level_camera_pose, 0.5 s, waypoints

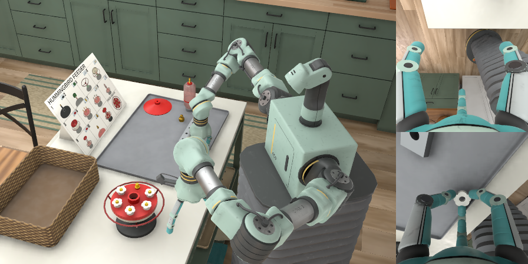R 24 1329 1530, 0 100 0, 94 0 -34, 30, tips 0 -22 146, 20 12 146, -20 11 146. L -7 1038 912, 0 100 0, -23 0 97, 142, tips 0 82 147, 71 -41 147, -71 -41 147. Base. Camera 1362, 1 63 78, 100 -1 0
R506832633500600500594500466030t500500500i500500500m500500500 L498759478500600500477500597142t500500500i500500500m500500500 B500500500

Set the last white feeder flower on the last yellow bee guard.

R481812599500600500598500478015t500506498i493494496m507496497
